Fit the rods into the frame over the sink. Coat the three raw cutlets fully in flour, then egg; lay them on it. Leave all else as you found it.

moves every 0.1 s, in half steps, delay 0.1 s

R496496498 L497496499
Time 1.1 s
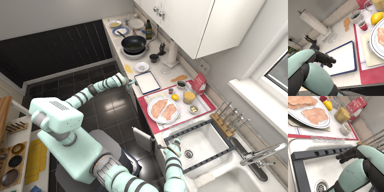C554 R539721311500600500560500580081t513490603i518589604m503590605e511629238 L470693413500600500440500420080t513510603i518411604m503411605e393688408

R497494499 L476498504
R497492499 L446498512
R494488499 L420496517
R494484499 L403496520e419510522
R494480499 L397498522e413510517
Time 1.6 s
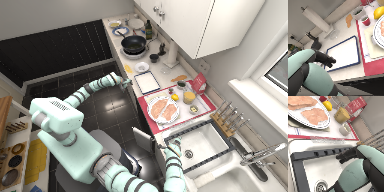C554 R540719311500600500560500580081t513490603i518589604m503590605e510627239 L457693416500600500440500420080t513510603i518411604m503411605e384689412

R496478498 L398498524e407508511
R499478498 L397496522e405506505
R499476498 L397496522e405508498
R499474498 L398498524e405512491
R497474499 L398498524e407512482
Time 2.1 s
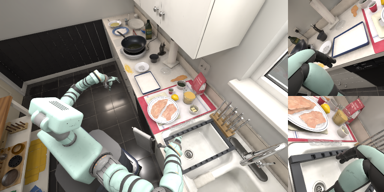C554 R539714311500600500560500580081t513490603i518589604m503590605e506621242 L429693422501600500440501420080t513510603i518411604m503411605e358692414

R497474499 L397498522e410514476
R497476499 L396496523e415518470
R497480499 L397498522e422520465
R499482498 L400498523e430522460
R499486498 L412498519e444520462
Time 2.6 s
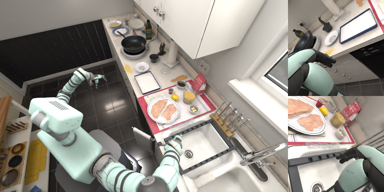C554 R539708312500600500560500580081t513490603i518589604m503590605e500612248 L402693429501600500440500420080t513510603i518411604m503411605e333697407

R499490498e494494502 L432498513e461514470
R501494497 L459498508
L485496503
R501498497
hold
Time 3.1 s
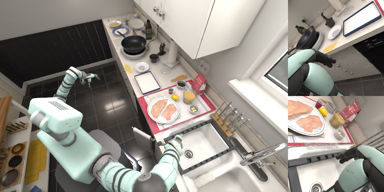C554 R539706311500600500560500580081t513490603i518589604m503590605e498610250 L389693432500600500440500420080t513510603i518411604m503411605e324701400

hold
hold
L496496498
R497494495 L496494498
L498494497
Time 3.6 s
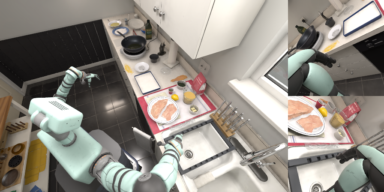C554 R539706311500600500560500580081t513490603i518589604m503590605e498610250 L389693432500600500440500420080t513510603i518411604m503411605e324700400

hold
hold
hold
B502504498
B505512495
L497500502 B509521492
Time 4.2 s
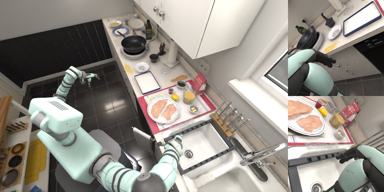C554 R539706311500600500560500580081t513490603i518589604m503590605e497609251 L389692432500600500440500420080t513510603i518411604m503411605e323700401

R491494508 B513530488
B517538484
B520544482
B522550480
B524555477
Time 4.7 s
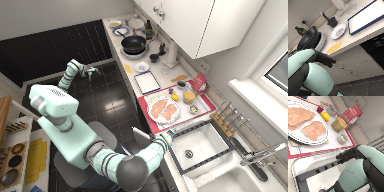C554 R528706323500600500565500576081t513490603i518589604m503590605e485609263 L386693453500600500435500424080t513510603i518411604m503411605e319700422

B526558476
B527559475
B528560475
B528560475
B526558476
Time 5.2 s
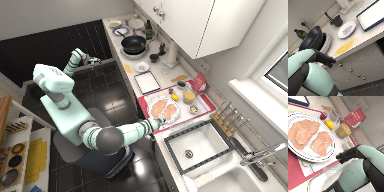C554 R514706343500600500572500570081t513490603i518589604m503590605e466610286 L384693486500600500428500430080t513510603i518411604m503411605e315700460

B524554477
B522550479
B520544482
B516537485
B513529488
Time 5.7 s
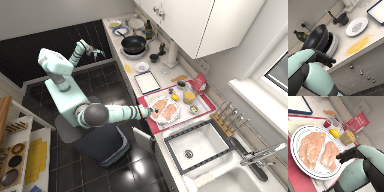C554 R502706361500600499577500564081t513490603i518589604m503590605e449609309 L385693514500600500423500436080t513510603i518411604m503411605e314700496

B509520492
B505511495
hold
hold
hold
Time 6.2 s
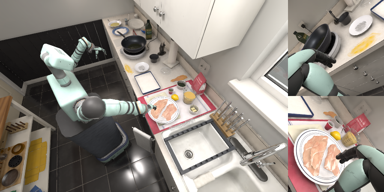C554 R500706366500600500579500562081t513490603i518589604m503590605e444609317 L386693521500600500421500438080t513510603i518411604m503411605e314699507

hold
hold
hold
R501498494496498498500
R510502472487492492500
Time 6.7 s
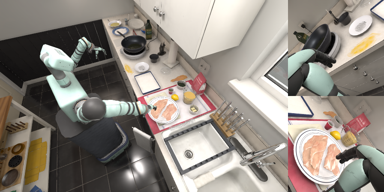C554 R500706366500600499578501562081t513490603i518589604m503590605e445609317 L386693521500600500422500438080t513510603i518411604m503411605e315700507

R525506440472482483500
R541510409455472475500e501506490
R551510378435462471500e503510483
R559502346415454470500e502510484
R560490319398446472500e501510483
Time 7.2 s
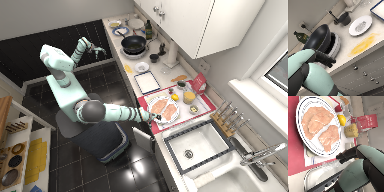C554 R511708341525589461561516577081t513490603i518589604m503590605e444610315 L386693521500600500421500438080t513510603i518411604m503411605e315700507

R557474300380440478500e500510481
R548454289365438488500e500512481
R535436288354438503500e500512481
R521422302349442518500e501512480
R509414324346448532500e500512478
